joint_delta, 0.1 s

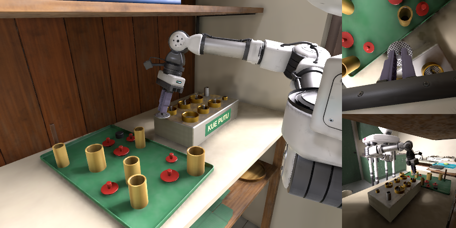R joints 64 104 -80 101 118 -83 138, 734 -33 144, 6 31 -95, 99 -17 1, 11. Torso joints 529. Base. Camera 154 345 420, 75 -53 -40, -59 -81 -3

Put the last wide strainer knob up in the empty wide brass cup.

R569503522517518476484489 T499
